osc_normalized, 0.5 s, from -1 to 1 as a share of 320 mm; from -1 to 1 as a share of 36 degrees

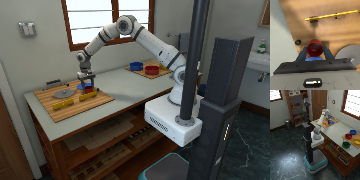R 609 336 43, 0 0 -100, -1 100 0, 55. Base. Camera -453 713 541, 72 -54 -43, -60 -80 -1

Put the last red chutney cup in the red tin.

[0.011, -0.135, 0.137, -0.001, 0.000, -0.040, 0.16, 0.000, 0.000, 0.000]
